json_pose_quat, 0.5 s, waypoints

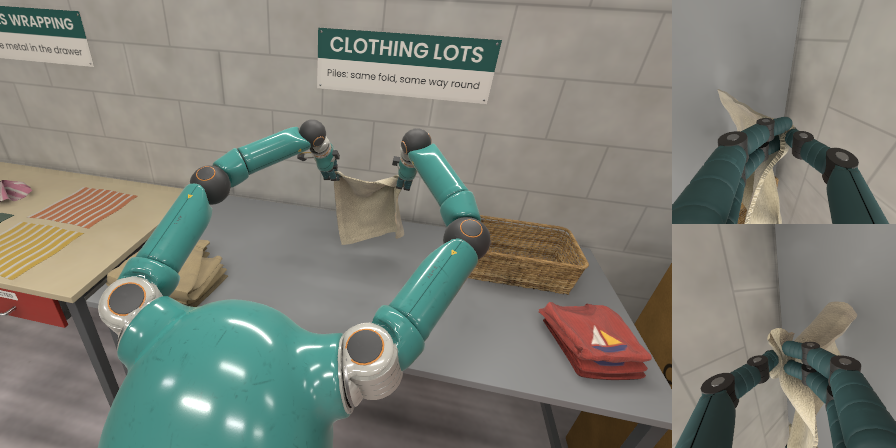R 750 -226 322, 66 10 -74, -75 0 -66, 2, tips 0 -13 146, 12 6 144, -12 7 145. L 753 -7 313, 65 -13 -75, 76 9 65, 0, tips 0 6 145, 12 0 145, -12 -5 147. Base. Camera -377 -259 828, 84 18 -52, 23 -97 4
{"right": {"position": [0.750, -0.226, 0.322], "rotation": [0.282, -0.674, 0.647, -0.219], "gripper": 0.002, "thumb": [0.000, -0.013, 0.146], "index": [0.012, 0.006, 0.144], "middle": [-0.012, 0.007, 0.145]}, "left": {"position": [0.753, -0.007, 0.313], "rotation": [0.300, 0.647, 0.674, 0.191], "gripper": 0.000, "thumb": [0.000, 0.006, 0.145], "index": [0.012, 0.000, 0.145], "middle": [-0.012, -0.005, 0.147]}, "base": [0.000, 0.000, 0.000]}

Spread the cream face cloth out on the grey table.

{"right": {"position": [0.762, -0.229, 0.302], "rotation": [0.283, -0.673, 0.647, -0.220], "gripper": 0.000, "thumb": [0.000, 0.014, 0.131], "index": [0.012, -0.009, 0.136], "middle": [-0.012, -0.012, 0.136]}, "left": {"position": [0.763, -0.005, 0.329], "rotation": [0.276, 0.666, 0.652, 0.233], "thumb": [0.000, -0.021, 0.129], "index": [0.012, 0.017, 0.135], "middle": [-0.012, 0.017, 0.135]}}
